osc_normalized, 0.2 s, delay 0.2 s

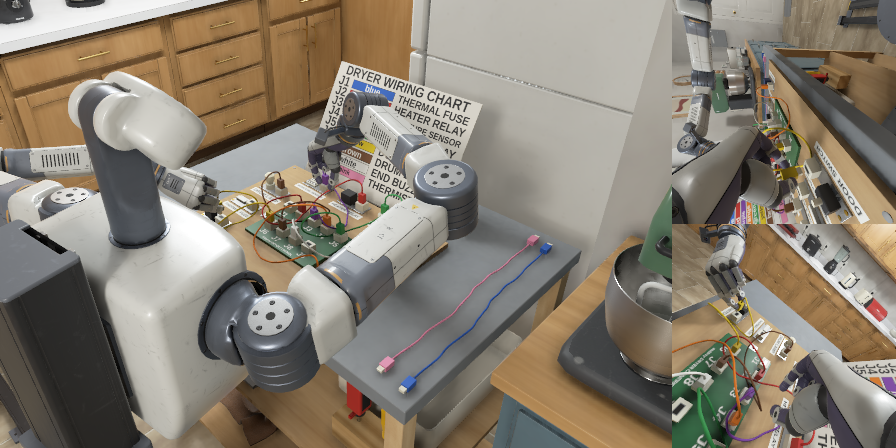R 572 97 123, 0 0 -100, 14 99 0, 11, tips 15 29 124, 15 65 125, 7 44 74, -10 40 66, -21 39 60. L 417 290 70, 76 -10 -64, 14 99 0, 4, tips 16 -33 125, 16 -60 125, 7 -44 66, -10 -42 58, -21 -41 53. Base. Camera -304 -610 789, 65 50 -57, 60 -80 -2

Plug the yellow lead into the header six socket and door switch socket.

[0.000, 0.000, 0.000, 0.000, 0.000, 0.000, 0.78, 0.000, 0.000, 0.000, 0.000, 0.000, 0.000, 0.000, 0.000, 0.000, 0.000, 0.000, 0.000, 0.000, 0.000, 0.000, 0.007, -0.007, -0.030, 0.004, -0.011, -0.006, 1.00, 0.000, 0.000, 0.000, 0.000, 0.000, 0.000, 0.000, 0.000, 0.000, 0.000, 0.000, 0.000, 0.000, 0.000, 0.000, 0.000, 0.000, 0.000]
